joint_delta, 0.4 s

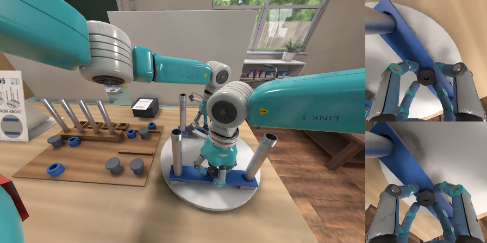R joints 72 0 -91 68 -107 71 -40, 364 77 855, 0 0 -100, 58 -81 0, 39, tips 0 -26 123, 26 0 123, 0 27 123, -26 0 123. L joints 55 20 -55 54 -123 81 75, 541 170 855, -1 1 -100, 80 60 0, 39, tips 0 26 123, 26 0 123, 0 -26 123, -26 0 123. Torso joints 564. Base. Head 32 36. Camera 150 46 1173, 69 43 -59, 53 -85 0

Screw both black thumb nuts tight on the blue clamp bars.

R504500495498506496439501i501500500m500500500r500500500 L499497506496495503558501t500500500i500500500m500499500r499500500 B500500500
